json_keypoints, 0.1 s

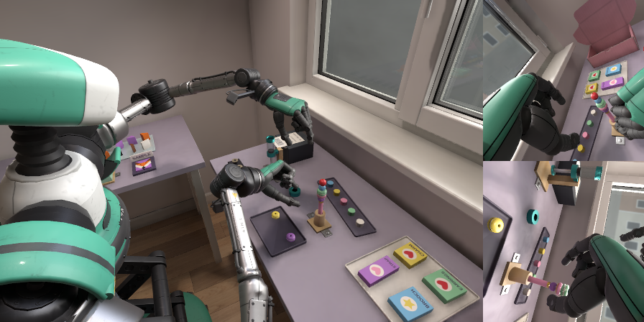R 553 -19 132, 70 -38 -61, 48 88 0, 33, tips 15 13 124, 15 79 125, 7 44 73, -10 40 64, -21 39 59. L 607 51 242, 18 -32 -93, -46 81 -36, 32, tips 15 -14 125, 15 -79 125, 6 -43 75, -10 -40 66, -21 -39 60. Base. Camera 289 -452 603, 24 78 -57, 93 -36 -11
{"right": {"points": [469.4, 26.6, 204.7, 540.1, -42.6, 131.6, 565.9, 4.2, 131.9], "thumb": [15.1, 13.0, 124.2], "index": [15.4, 79.3, 124.9], "middle": [6.7, 43.7, 73.5], "ring": [-9.9, 40.2, 64.5], "little": [-21.5, 38.9, 58.6]}, "left": {"points": [585.0, 89.1, 353.7, 594.5, 72.3, 232.4, 618.5, 30.1, 251.3], "thumb": [14.8, -14.1, 124.6], "index": [14.9, -79.0, 125.4], "middle": [5.8, -43.5, 74.6], "ring": [-9.5, -39.7, 66.3], "little": [-21.5, -39.3, 60.2]}, "base": [0.0, 0.0, 0.000]}

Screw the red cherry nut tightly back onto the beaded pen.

{"right": {"points": [468.5, 27.2, 207.7, 538.1, -42.3, 134.1, 564.1, 3.8, 134.0], "thumb": [15.1, 14.1, 124.3], "index": [15.4, 79.5, 124.9], "middle": [6.7, 43.8, 73.8], "ring": [-9.9, 40.7, 65.8], "little": [-21.4, 39.0, 59.3]}, "left": {"points": [583.7, 91.4, 353.2, 593.6, 73.8, 232.0, 617.8, 31.7, 251.5], "thumb": [15.2, -14.2, 124.6], "index": [15.0, -79.0, 125.3], "middle": [5.7, -43.5, 75.0], "ring": [-9.6, -39.8, 66.2], "little": [-21.4, -39.3, 60.1]}, "base": [-0.1, -0.1, 0.000]}
